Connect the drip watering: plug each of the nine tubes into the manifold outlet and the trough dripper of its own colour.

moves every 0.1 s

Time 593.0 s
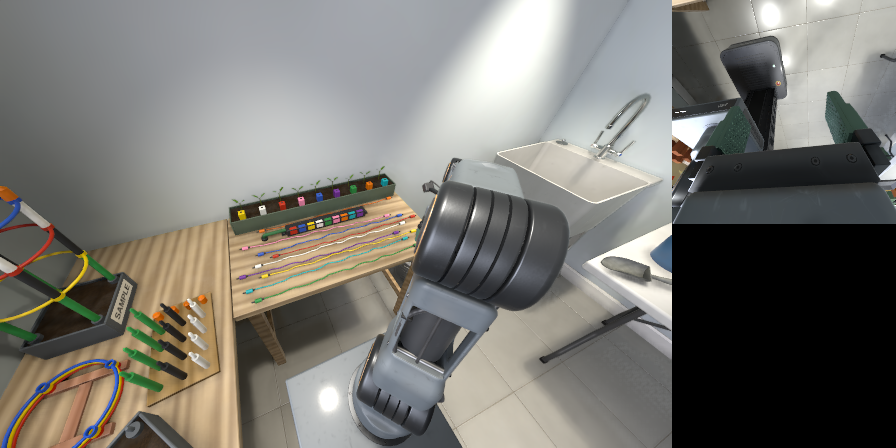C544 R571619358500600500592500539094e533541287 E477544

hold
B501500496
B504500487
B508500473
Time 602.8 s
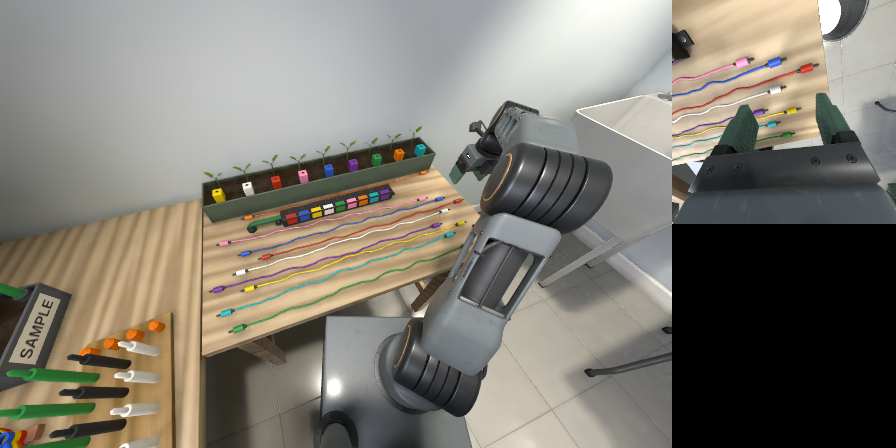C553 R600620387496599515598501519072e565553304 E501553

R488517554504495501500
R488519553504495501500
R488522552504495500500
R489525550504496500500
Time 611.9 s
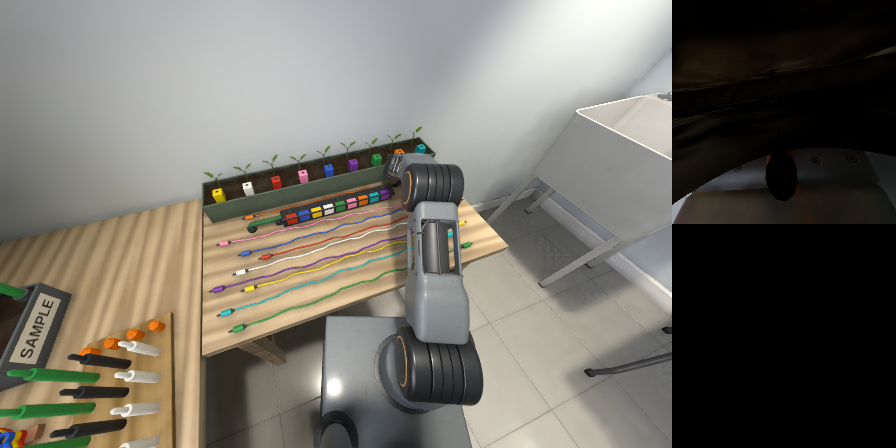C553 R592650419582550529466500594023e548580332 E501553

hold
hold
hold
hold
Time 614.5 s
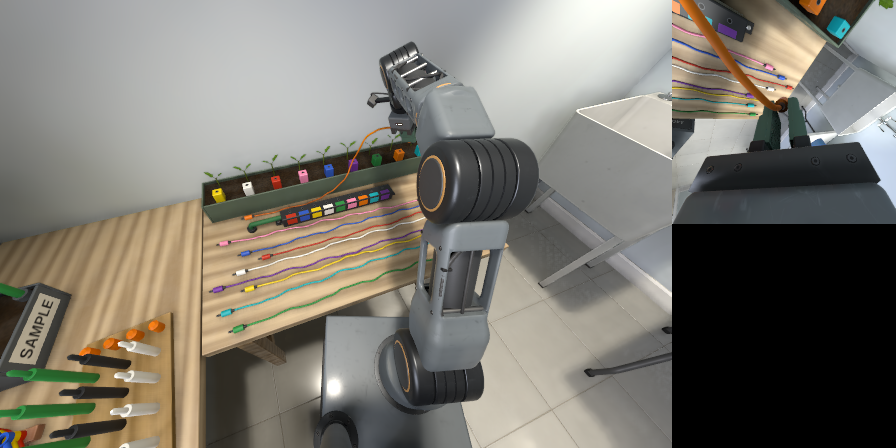C553 R552592394537591519546464581013e540547300 E501553

R464496476507511515500
R463497476507512515500
R463498477507512514500
R464500480507511514500
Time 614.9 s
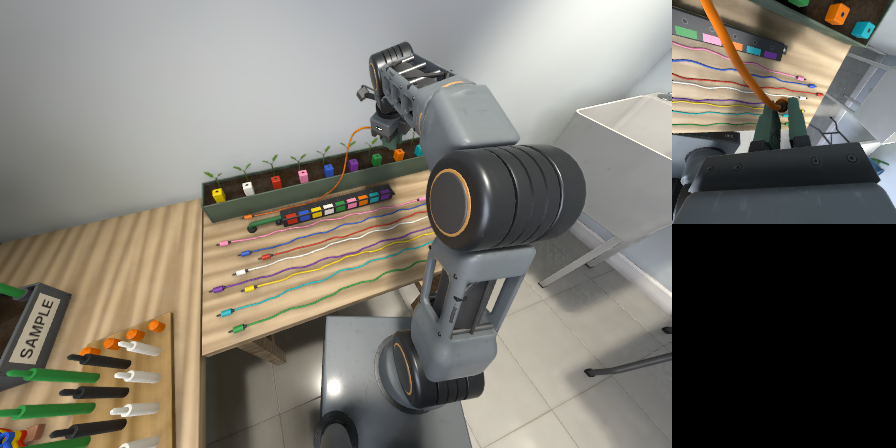C553 R537591385522595524566468568013e539542289 E501553

R465506487507511514500
R468512495507511514500
R479525504507512515500
R492536509507511515500
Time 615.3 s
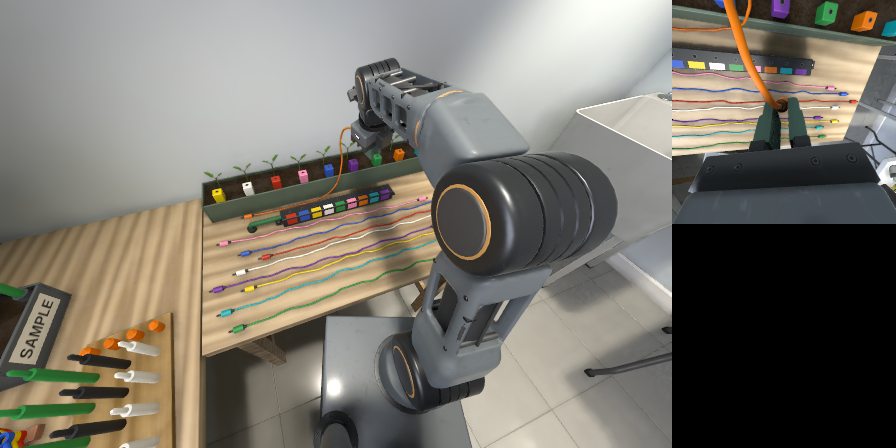C553 R525596382507595532582476553013e539541284 E501553

R501544510507511515500
R502545507507511514500
R502545504507512514500
R502545503507511513500
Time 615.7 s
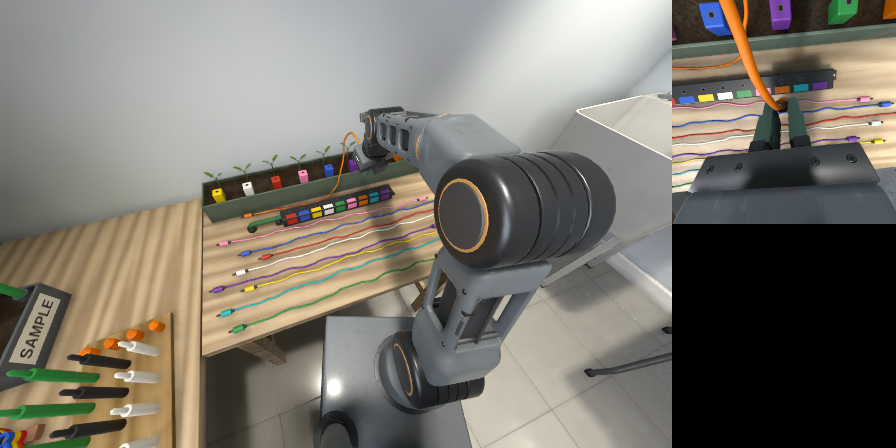C553 R525614385494591541593490536013e540541285 E501553

R502541502506510511500
R501536501505507508500
R500529501503504505500
R500522501
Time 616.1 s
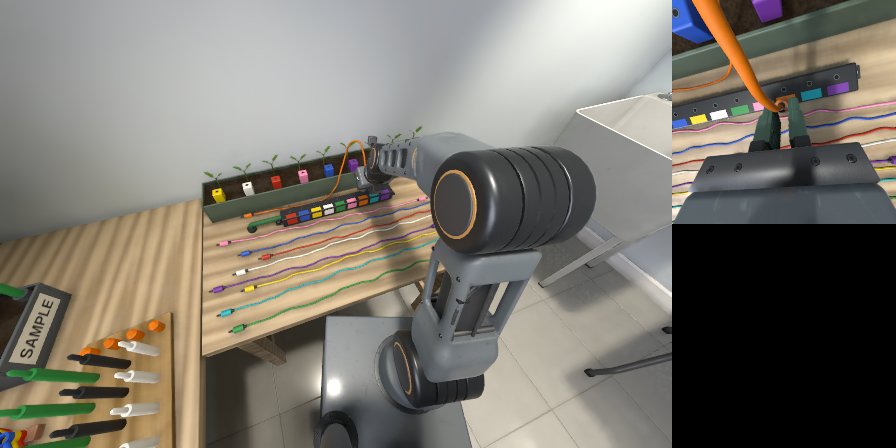C553 R525630386487587548597500526013e540542289 E501553

R500512500
hold
hold
hold
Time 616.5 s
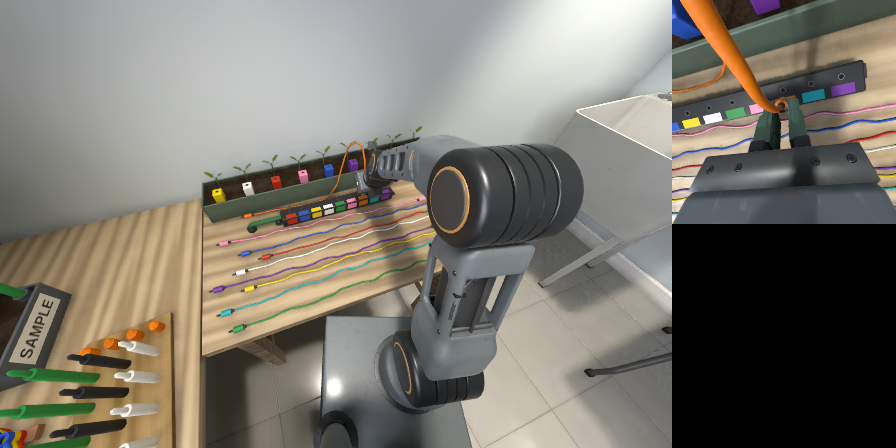C553 R525633385487587548597500525013e540543291 E501553

hold
hold
R500499501
hold
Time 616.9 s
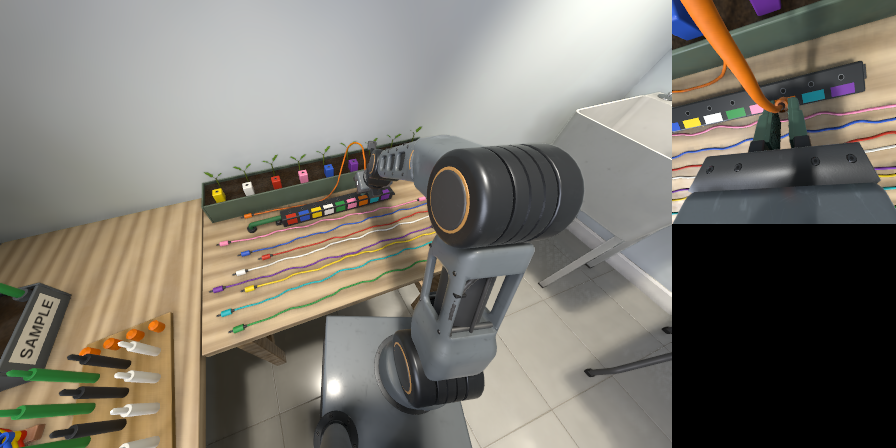C553 R525633386487587548597500526013e540543291 E501553

hold
hold
R498506505500500501500
R496512509500500502500
R496513509500500502500
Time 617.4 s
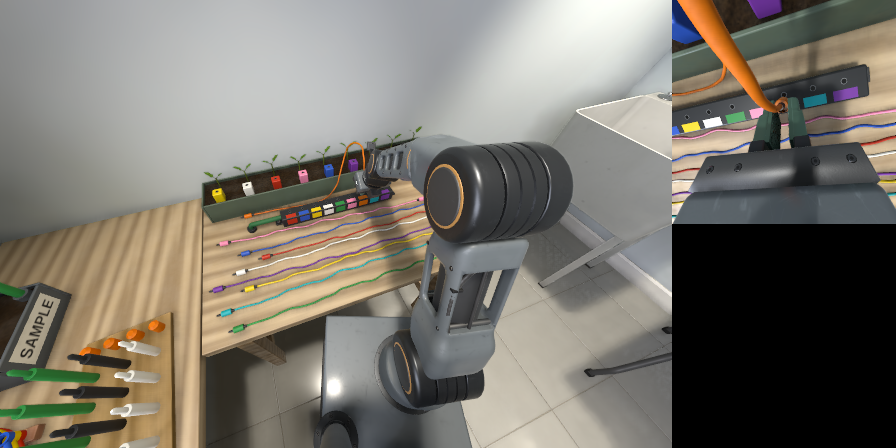C553 R524634387487586548597501526013e539544294 E501553

R498509505
R499505503
R500505502
R500506501
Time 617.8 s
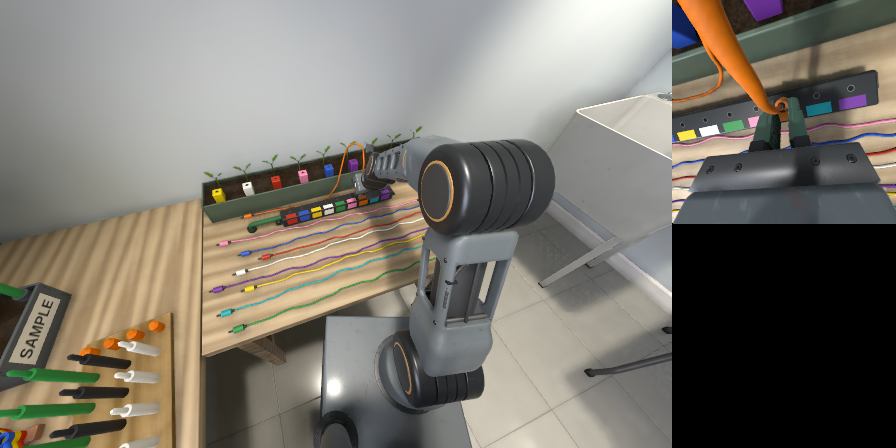C553 R524638389485586549597502526013e539546297 E501553

R500507499
R500507499
hold
hold
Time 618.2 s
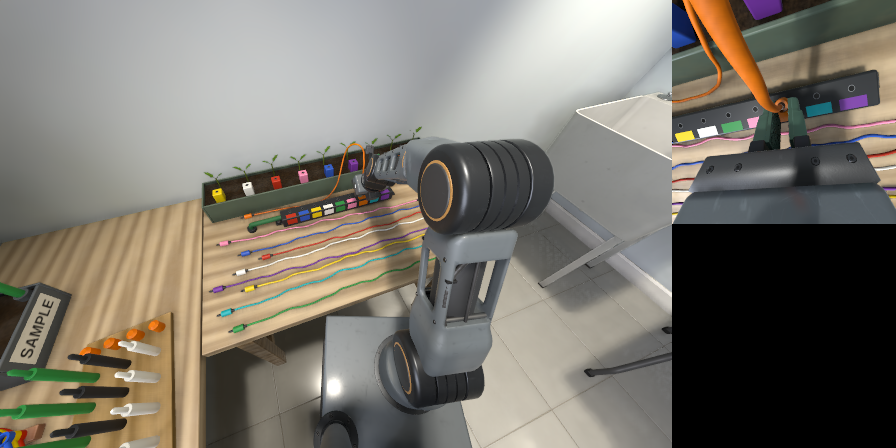C553 R524639389485585550597502526013e539546297 E501553

R500510499497500500500
R500513498496500499500
R500516499496500499500
R500518498496499499500
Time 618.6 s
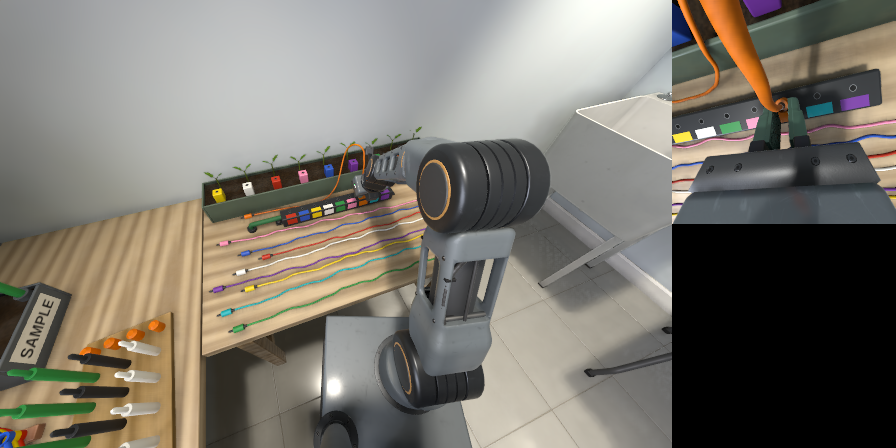C552 R524640390486586549597502525013e539546298 E501553

R500521498495499499500
R500524498494500499500
R500525498
R500524498
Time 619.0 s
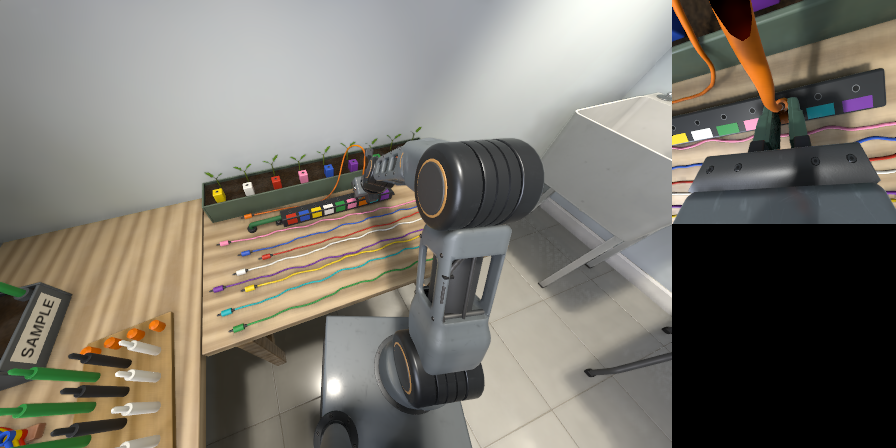C552 R524641390486586549597502526014e539547300 E501553

hold
hold
R500516498496500500500
R500510498497500500500
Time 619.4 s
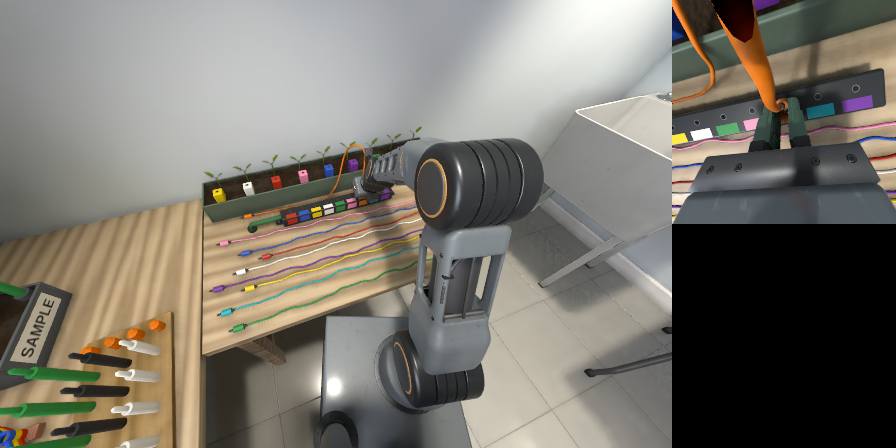C552 R524641390486586548597501526013e539547299 E501553

R500504498499500501500
R500500499
R500499499500500501500
hold
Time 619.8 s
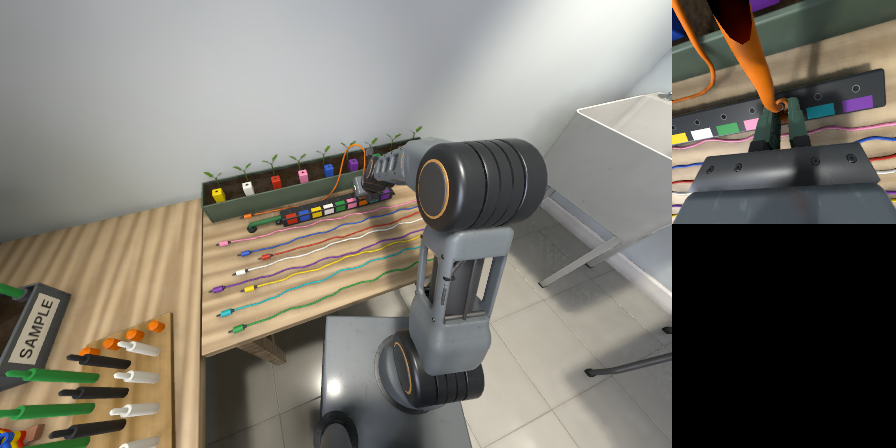C553 R524641389485586548597502526013e539546298 E501553

hold
R500499499500500501519
hold
hold
hold
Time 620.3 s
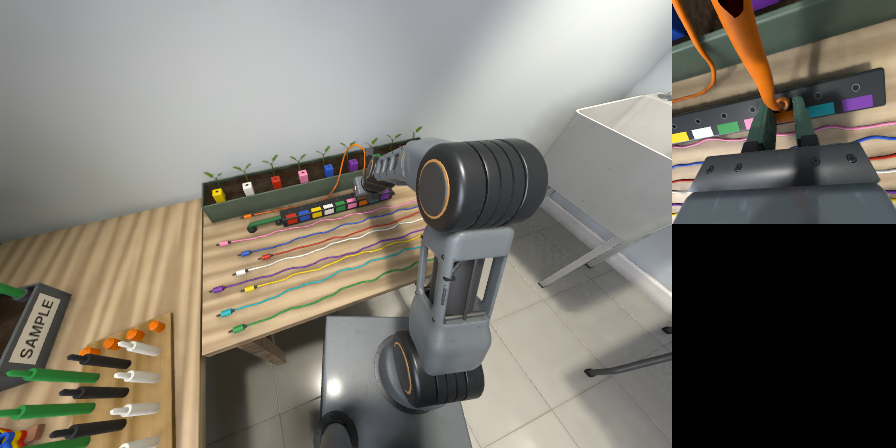C553 R524641389485586548597502526029e539546298 E501553

hold
hold
R500498499
R502492492
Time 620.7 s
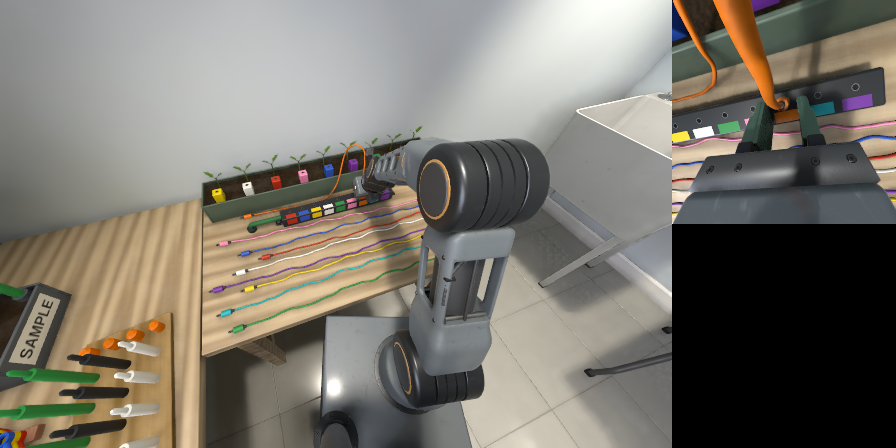C553 R524640389485586548597503526032e539546298 E501553

R505483485
R508473477499500499500
R509467472
R510463466498500499500
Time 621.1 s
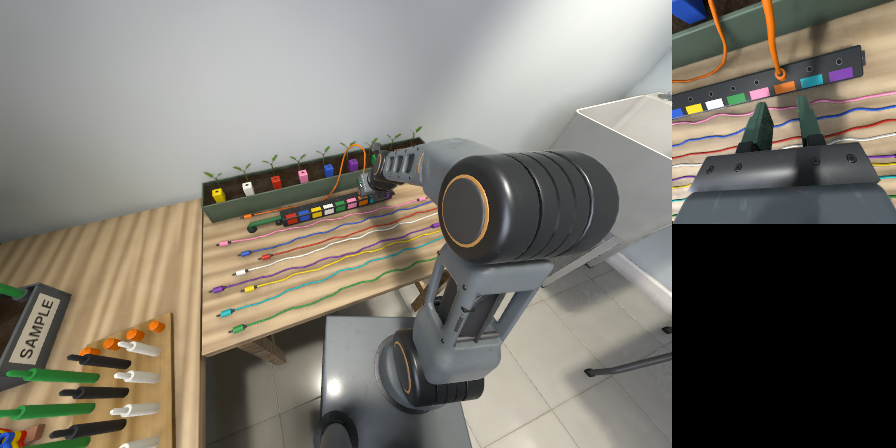C553 R527629378485587548597502526032e541541286 E501553

R509461463497499499500
R497464464497499499500
R482469467497499499500
R464479475496499499500
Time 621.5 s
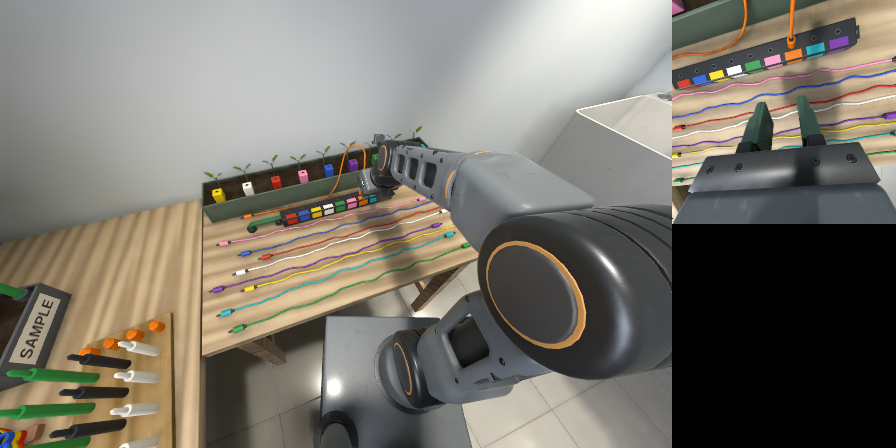C553 R524614364486589544596502527032e542538266 E501553

R452488484496499499500
R445495491497499499500
R443498493497499499500
R442501495497499499500
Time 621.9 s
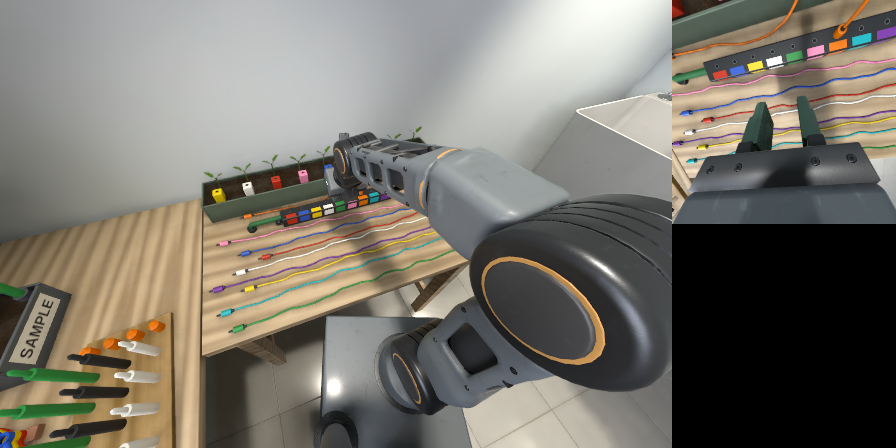C553 R501612360487591540596501528032e541538267 E501553

R441502497497499499500
R443503498497499499500
R444504499497499500540
R443507500497499500500
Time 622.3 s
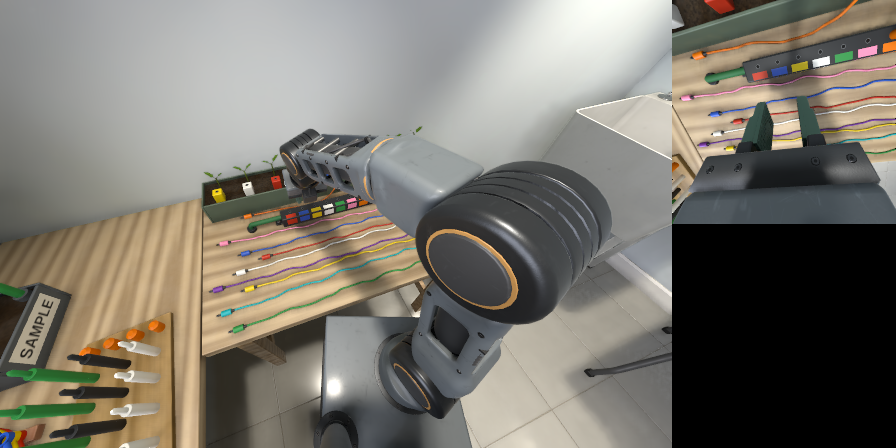C553 R478614360489593536596501529034e533539276 E501553

R443508500497499499500
R444510501497499499500
R444513501497498500500
R446517502497498500500
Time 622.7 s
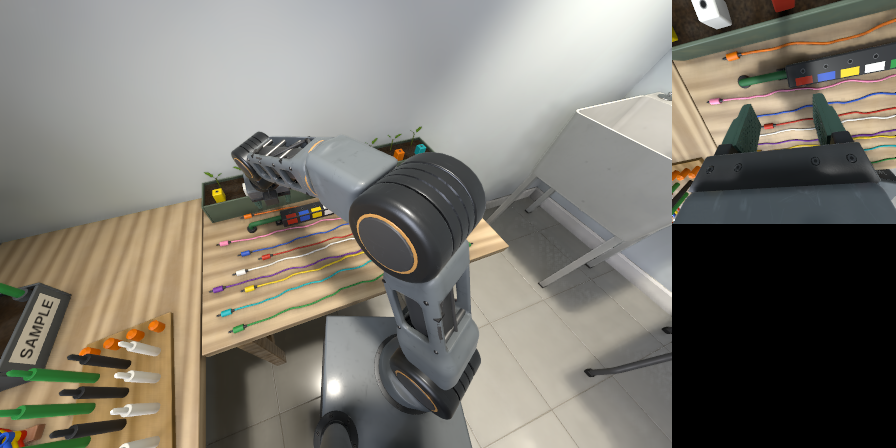C553 R455618360489594532595500531070e520545286 E501553

R447521503498499499500
R451527505498499499500
R456532507497499500500
R466535508497499500500
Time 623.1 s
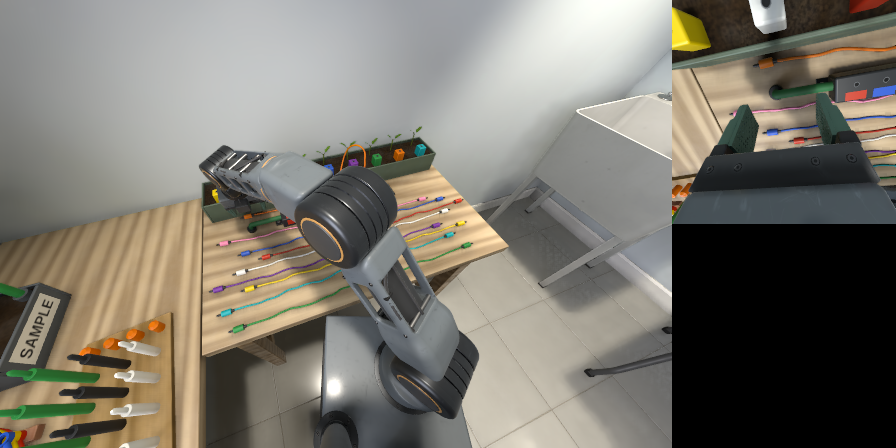C553 R437628362491595528595500532072e504556296 E501553

R476535508498499500500
R486531507498499500500
R493525506498499500500
R497514504
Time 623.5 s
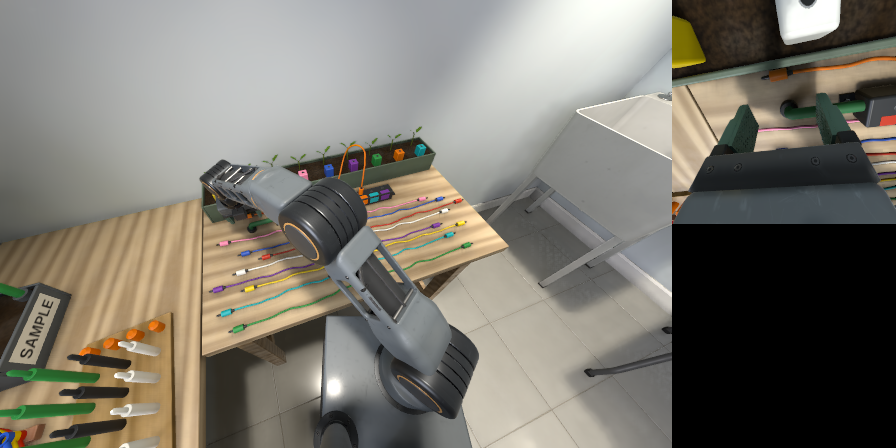C553 R430642365491597525594500533072e497566301 E501553

R499505502
R501500500500500500500
R501500500
R500501501500500500463
R498504505500499500500
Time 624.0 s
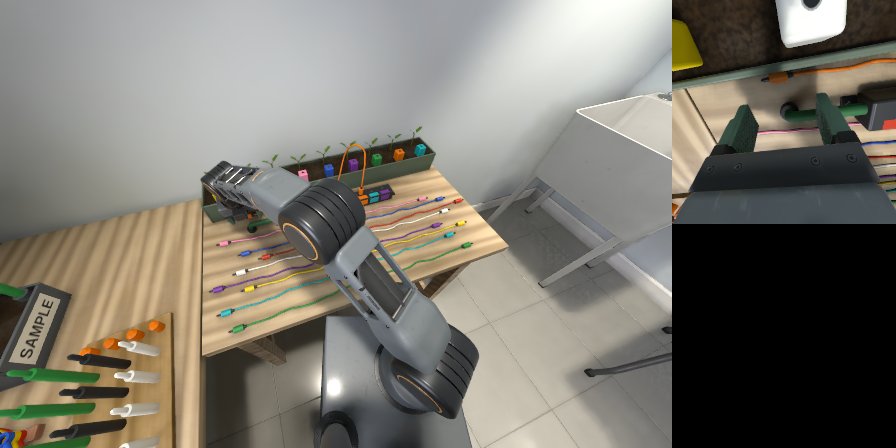C553 R430642365491597525594500533072e496567302 E501553

R496508509500498500500
R495513511500498500500
R496515510500497500500
R497516507500497500500
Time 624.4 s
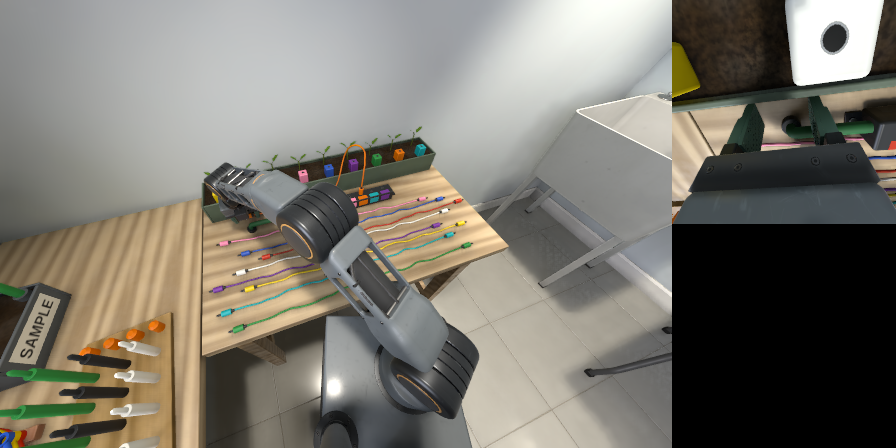C553 R428647369491597524593500536052e494572305 E501553

R498515504500498500500
R500513501
R500509501500499500500
hold
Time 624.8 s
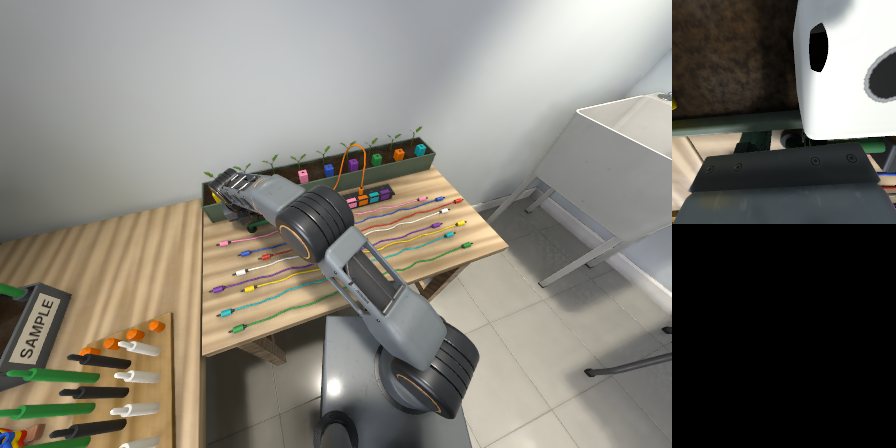C553 R428652370490597524593500538035e493574307 E501553

R500503500
R500503500500500500484
hold
hold
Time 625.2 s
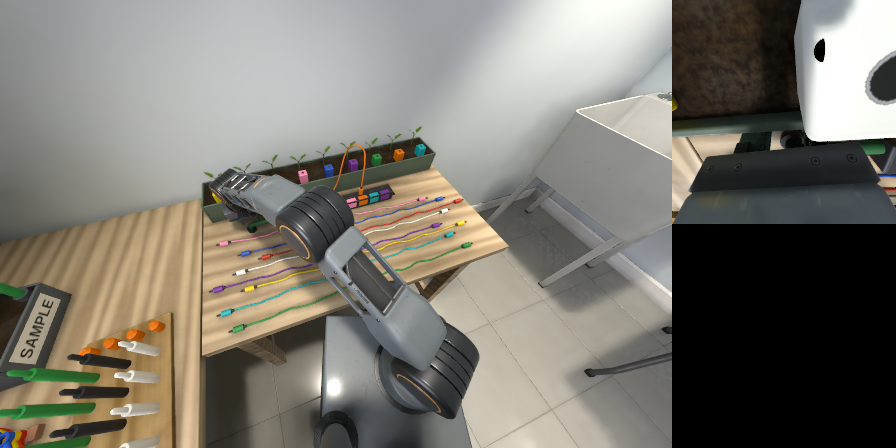C553 R428652371490596525592500538034e493574307 E501553

R500503499
R500504499499500499500
hold
R500504499
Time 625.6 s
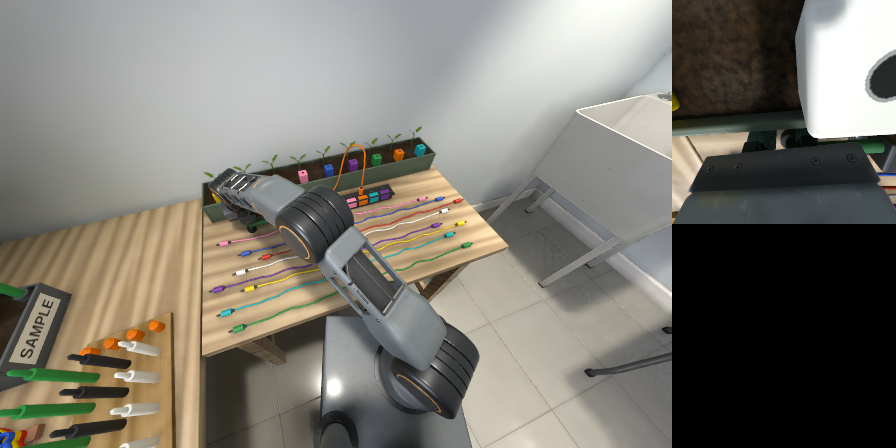C553 R427652371490596525592499538023e493574307 E501553

R497501496499503500500
R493498492499505500500
R487496486499507500500
R484496483500508500500
